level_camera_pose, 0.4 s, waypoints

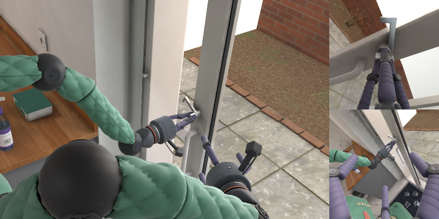R 159 625 662, -11 24 97, 99 -3 12, 102. L 145 822 1053, 80 0 60, -4 -100 5, 15. Camera 2041, 4 60 80, 100 -7 0
R540656416489524597599497512102 L536706513580500560496400505015

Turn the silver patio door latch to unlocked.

R540656415489524597599497512102 L536706514580501560545432442000
